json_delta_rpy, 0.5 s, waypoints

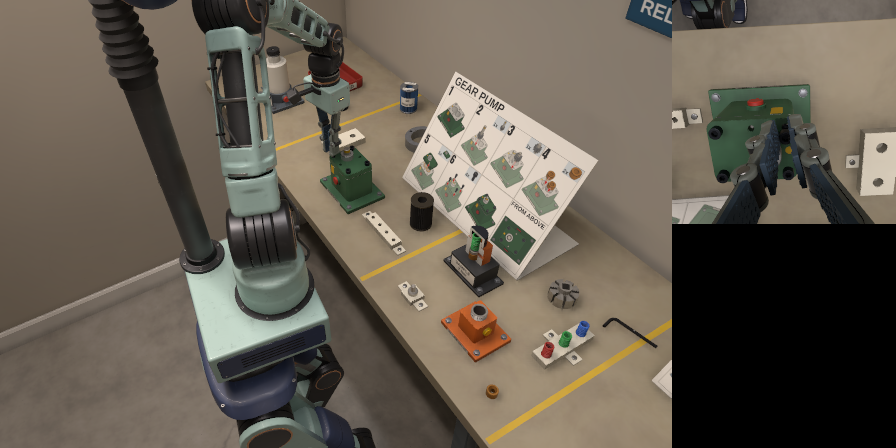R 291 381 998, -1 0 -100, -34 94 1, 12. Base. Camera -48 -648 1805, 22 67 -71, 93 -37 -6

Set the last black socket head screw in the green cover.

{"arm": {"position": {"x": -0.1, "y": -0.1, "z": -15.0}, "grip": 0.00}, "base": {"forward": -0.2, "left": 0.1, "turn_left": 0.0}}
